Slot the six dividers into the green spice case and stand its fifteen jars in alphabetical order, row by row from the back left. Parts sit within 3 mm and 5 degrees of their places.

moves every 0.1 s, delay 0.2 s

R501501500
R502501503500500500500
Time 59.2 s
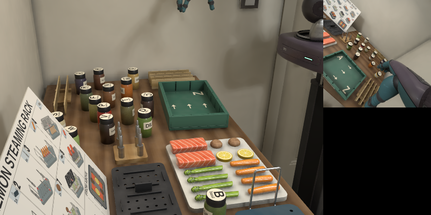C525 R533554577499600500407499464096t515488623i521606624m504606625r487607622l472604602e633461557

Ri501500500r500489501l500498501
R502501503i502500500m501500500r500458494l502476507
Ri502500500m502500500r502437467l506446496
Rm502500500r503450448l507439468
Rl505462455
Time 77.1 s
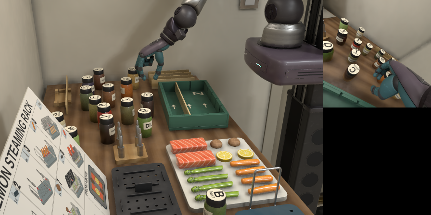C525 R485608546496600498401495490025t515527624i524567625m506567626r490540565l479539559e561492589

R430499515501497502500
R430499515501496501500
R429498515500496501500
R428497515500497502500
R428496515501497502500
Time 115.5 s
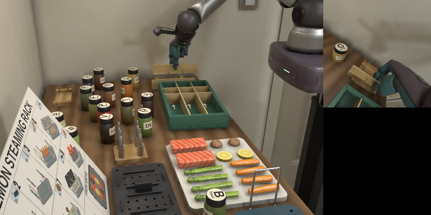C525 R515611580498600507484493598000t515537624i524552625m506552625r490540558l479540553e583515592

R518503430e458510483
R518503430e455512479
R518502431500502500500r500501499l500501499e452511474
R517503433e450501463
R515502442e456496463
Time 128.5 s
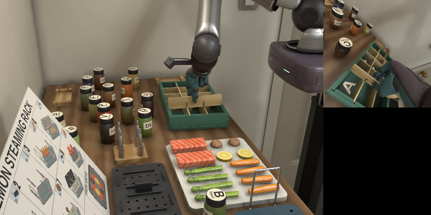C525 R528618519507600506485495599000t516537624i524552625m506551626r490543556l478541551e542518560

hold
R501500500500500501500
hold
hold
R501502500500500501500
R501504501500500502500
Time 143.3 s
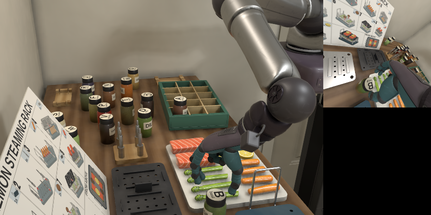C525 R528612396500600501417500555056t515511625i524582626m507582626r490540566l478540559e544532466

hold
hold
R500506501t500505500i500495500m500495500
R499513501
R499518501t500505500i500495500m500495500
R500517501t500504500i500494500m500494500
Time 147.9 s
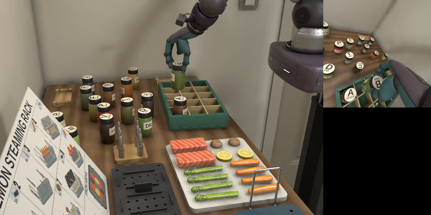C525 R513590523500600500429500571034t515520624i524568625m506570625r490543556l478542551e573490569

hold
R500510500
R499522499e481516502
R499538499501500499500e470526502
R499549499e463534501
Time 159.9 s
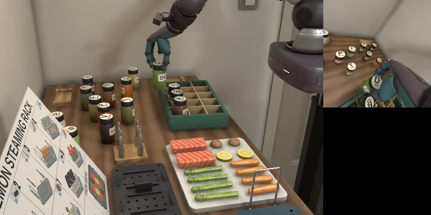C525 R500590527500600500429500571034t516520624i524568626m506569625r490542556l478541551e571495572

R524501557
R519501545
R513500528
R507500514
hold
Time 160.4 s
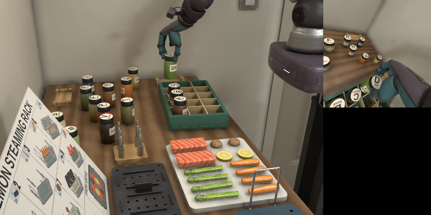C525 R509590550500600500430500571034t516520624i524568626m506569625r490543556l478542551e590493581

hold
R501499500
hold
R501501500
R500510500
R500523500
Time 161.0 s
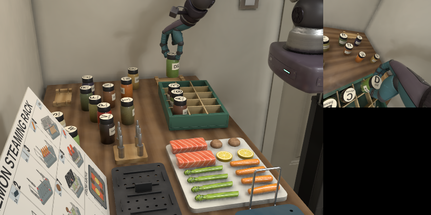C525 R510591552500600500430500571034t516520624i524568626m506569625r490543556l478542551e591493581

R499538500e477525512
R500549500e472534515
R500552500e471538515
R501548500e474535511
R501536500e481527508
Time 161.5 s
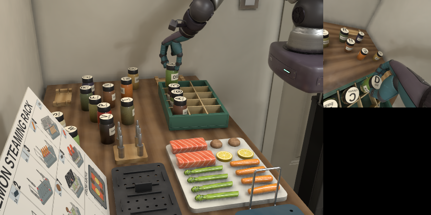C525 R509605553500600500430500571034t516520624i524568626m506569625r490543556l478542551e583502585

R501524499
R502513499
hold
hold
hold
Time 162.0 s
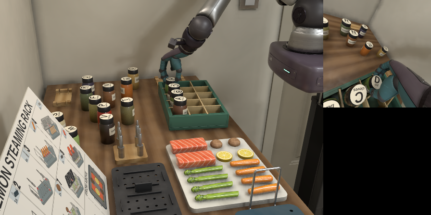C525 R509615553500600500430500571034t516520624i524568626m506569625r490543556l478542551e577510587

hold
R501501499t500508499i499496499m500496499
Rt500499500i500499500m500499500
R501499500t500498500i500502500m500502500
R501495500t500496500i500504500m500504500
R500484499t500491500i500513500m500512500r500499502l500499501
R496473497t500490500i500513500m500512500r500497503l501497503
R482469489500499500500t499496500i500508500r500498506l501498505e498484489
R465472480500497500500m500503500r500499504e483493486
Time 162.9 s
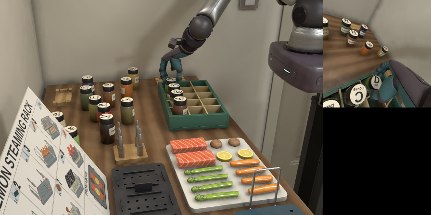C525 R509613553500600500430500572050t516513624i524578626m506578626r490542557l478541551e579507586

R451483472500495500500l500500502e467505484
R443493468500494500500t500501500r500500502l500500502e457513481
R440501466500494500500e452520479
R439505466500494500500r500500502l500500502e451524477
R440507465500494500500r500500502l500500502e452526475
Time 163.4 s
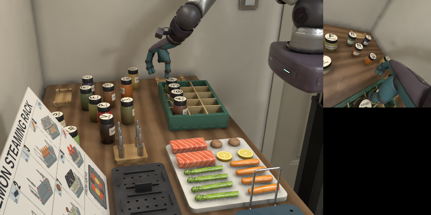C525 R494605544500600500427500568057t515511624i524582626m506583626r490540562l478539557e567508580

R440508466500494501500r500500502e454527472
R440508465500494501500r500500502l501500502e456527469
R440508465500494501500e458528467
R440508466500494501500e461528465
R442508467500494501500e464529464
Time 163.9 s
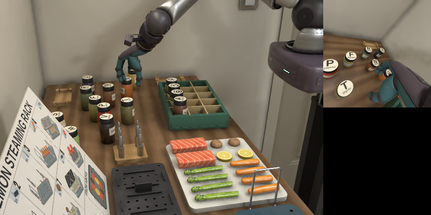C525 R469608531501600500421501562057t515511624i524582626m506583626r490540565l479539559e549518569

R449507472500495501500
R460505477500496501500
R475503486500497501500
hold
hold
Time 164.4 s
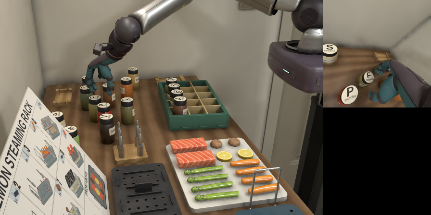C525 R448611519501600500417501556057t515511624i524582626m506583626r490540566l479539560e537527557

hold
hold
R499507500t500505500i500496500m500495500
R498514501
R498518501t500505500i500495500m500494500
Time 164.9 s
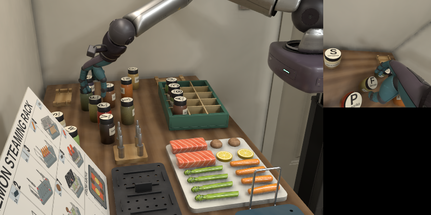C525 R446612518500600500416500555055t515512624i524581626m506582626r490540566l479539560e537528556

R499517500t500504500i500495500m500494500
R500512500t500504500i500494500m500494500
R501507500t500504500i500494500m500494500
Rt500504500i500494500m500494500
Rt500499500i500494500m500494500
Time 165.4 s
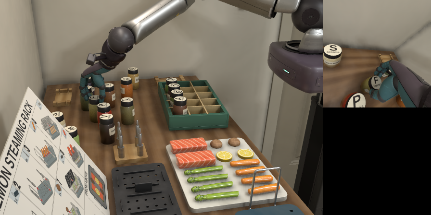C525 R445618518500600500416500555039t515518624i524573626m506572626r490540566l479539560e535532555

Ri500493500m500499499
Rt500505499i500498499m500497498
Rt501514498i499498499m500496498r500500498l500500498
Rt501515498i499497499m500495499r500500497l500500497
R502498500t501513498i499495499m500494499l501500497
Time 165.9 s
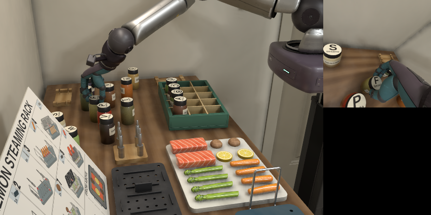C525 R445618518500600500416500555035t515519624i524569626m506569625r490540565l479539559e535532555

R503487502m500493498r500500497l501500497
R506475504r500500497
R515460511t500512498i499494499l500500498
R526453520500501500500t500513498r500500497l500500498e524468525
R537455529500502500500t501515497i499493498m500492497l500500498
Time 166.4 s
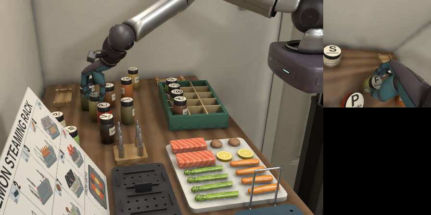C525 R447613519500600500416500555034t515520624i524569626m506569626r490540561l479539555e537528557

R545462535500504500500t501516497i499492498m500491497r500501497l500501498
R551471538500505500500l500501498
R554478540500506500500
R556484541500506499500t501517496r499501499l500501499e546473532
R556488542500506499500e548476531
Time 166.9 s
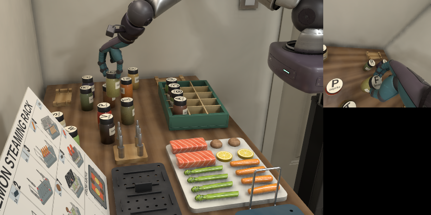C525 R463598532499600500419499559034t515520624i524568626m506569625r491541557l479540552e552513570

R557490543500505499500e551478529
R557490543500505500500r500501499l500501499e553477524
R557490543500506500500e556477521
R557491543500506500500e557478517
R556491542500506499500e558479514
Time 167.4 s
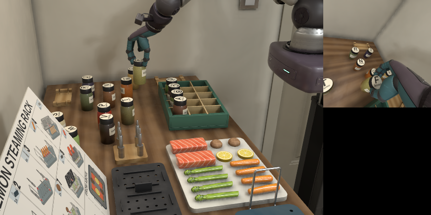C525 R485594549499600500424499565034t515520624i524569626m506569625r490542556l478542551e573504581

R555491541500505499500e558480509
R548492535500505499500e552483506
R538493527
R525496517
R513497508500501500500
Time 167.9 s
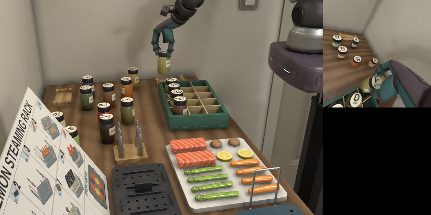C525 R505591565500600500429500570034t515520624i524569626m506569625r490542556l478542551e595496585

hold
hold
hold
R500510500
R500522500501500499500
R499539499e478524512
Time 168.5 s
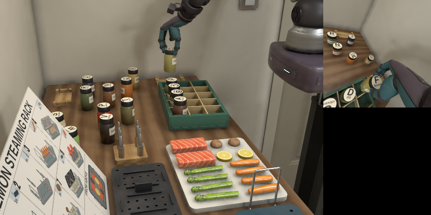C525 R508591567500600500430500571034t515520624i524569626m506569625r490542556l478542551e598495585

R500549499502500499500e473532515
R500552499e473536515
R501547499e477534513
R501536499
R501524499
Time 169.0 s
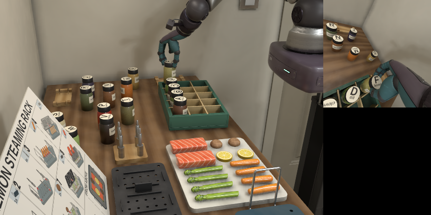C525 R508607567501600501430500571034t515520624i524569626m506569625r490542556l478542551e589506590

R501513499
hold
hold
hold
R501501499t500512498i500494499m500493498
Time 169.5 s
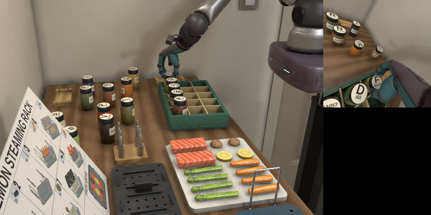C525 R508615567501600502429500571034t515520624i524569626m506569625r490542556l478542551e586511592

Rt500504499i500498499m500498499
R501499499t500499500i500501500m500501500
R502495499t500497500i499503500m500503500
R502484499t500495500i499505500m500505500
R499474501t500489500i500515500m500514500r500500503l500498504
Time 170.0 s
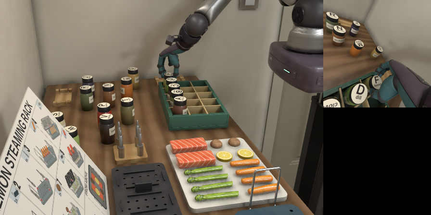C525 R508615567501600502430500571038t515518624i524570626m506571625r490542556l478542551e586511592

R490468507t500494500i500511500m500511500r500499504l500499503e510481493
R478470515m500506500r500500505l501498506
R465483524499500500500t500501500r500500504l501500503
R455496530499500501500r500500504l500500503
R449507534r500500502l500500502e477524504
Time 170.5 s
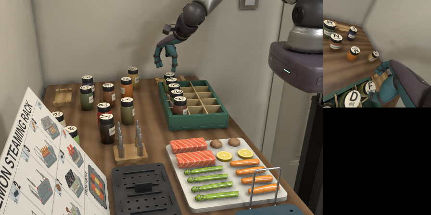C525 R502605571501600502430500571057t515511624i523583626m506583626r490542561l479540556e588505589

R447512536r500500502e473529504
R447514536e471532503
R449513535500500501500r500499501l501500501e471531501
R457511530r500499501
R466509524
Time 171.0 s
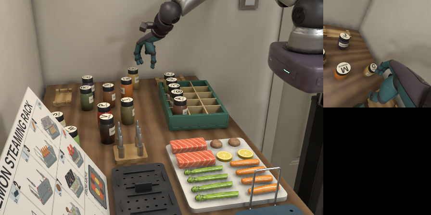C525 R481609585501600500429500571057t515511624i523583626m506583626r490542564l478540558e577516590

R480505515500500501500r500499501l500499501
R490502507
hold
hold
hold
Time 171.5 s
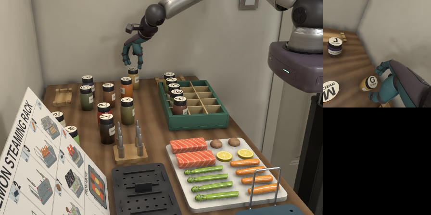C525 R472612591500600500429500571057t515511624i523583626m506583626r490540566l479539560e572521590

hold
hold
R501499498
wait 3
R499501500t500505500i500495500m500495500
R498505501
R498510500t500505500i500495500m500495500
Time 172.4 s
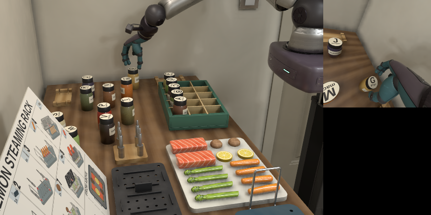C525 R472612591500600500430500571055t515512624i523582626m506581626r490540566l479539560e572521590

R500514500t500504500i500495500m500495500
R501515499t500504500i500495500m500495500
R501514499t500504500i500494500m500494500
R501509499t500504500i500494500m500494500
Rt500504500i500494500m500494500
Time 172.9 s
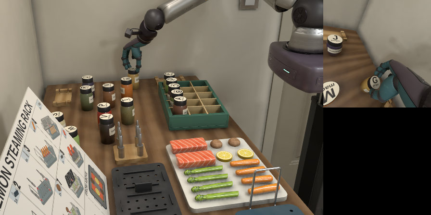C525 R472617591500600500429500571039t515519624i523573626m506573626r490540566l479539560e570524590

Rt500499500i500497500m500500499
R501501499t500506499i500497499m500497499l500500499
Rt501513498i500495499m500495498r500500497l501500498
Rt501515497i499494498m500493498l501500497
R501498499t501517497i499493498m500493498r500500497
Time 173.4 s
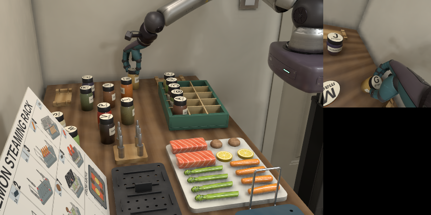C525 R471618591500600500430500571035t515520624i524569626m506570625r490540565l479539559e570525590

R502487499t501516497r500500497l501501497
R503472497r500500497e507486499
R506454493r500500497l500500498e513474498
R511441485r500500497l500500498e517466496
R519440475
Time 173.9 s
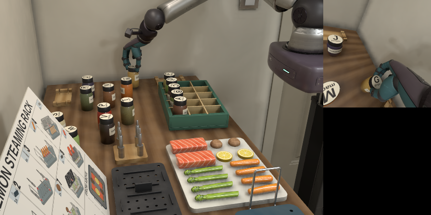C525 R472612591500600500430500571034t515521624i524569625m506570625r490540560l479539555e572521590

R526444466r500501498l500501498
R532455456
R537467449
R541479444r499501499l500501499e516469487
R543489442e512475488
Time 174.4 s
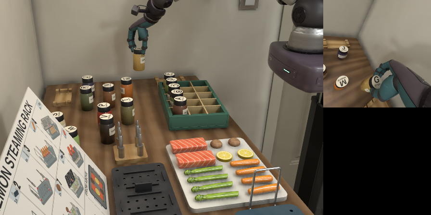C525 R481592577499600500429499571034t515521624i524569625m506570625r490541558l479540552e580505586

R544495441e508479488
R544498440r500501499l500501499e504480486
R544500440e500482485
R544500440e497483484
R544501440e493485483
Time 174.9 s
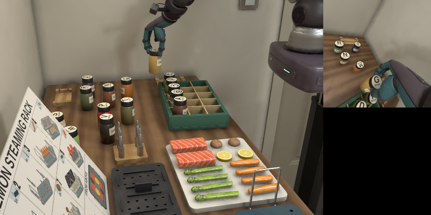C525 R498589554499600500430499571034t515521624i524569625m506570625r490542556l478542551e584496581

R544501440e489486481
R545501441e484488479
R544500441e480489477
R544501442
R543501443
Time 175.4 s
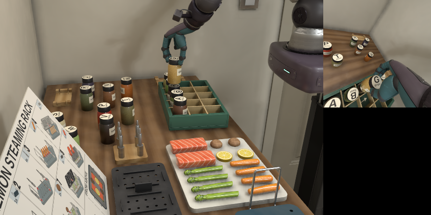C525 R515590530499600500430499571034t515521624i524569625m506570625r490542556l478542551e579490573

R537501451
R530500461
R520499476
R511499487
hold
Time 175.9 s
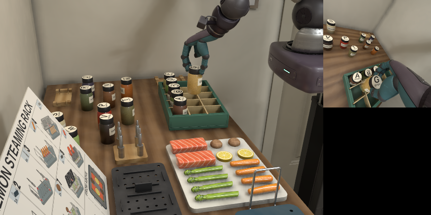C525 R528590512499600500430499571034t515521624i524569625m506570625r490542556l478542551e570487563

hold
hold
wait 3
R501500501t502516497r500501500
hold
hold
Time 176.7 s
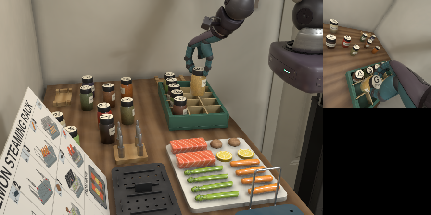C525 R529590511500600500430500571034t515521624i524569625m506570625r490542556l478542551e569487562

hold
R501510500500500499500e488509500
R501522500501500499500e477516497
R500538499e463526494
R500549500501500499500e457534490
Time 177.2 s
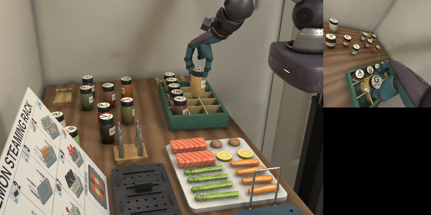C525 R529593511501600500429500571034t516521624i524570625m506570625r490543556l478542551e566489562

R501551500e457537490
R502547500e463536491
R502536500e472529493
R502524500e482521495
R501513501
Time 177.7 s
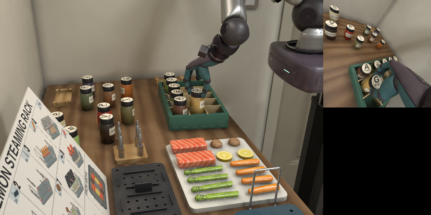C525 R529611511502600501430500571034t516521624i524570625m506570625r490543556l478542551e551502559

hold
hold
R501500500
hold
hold
R501500500t500508498i499496499m500496499
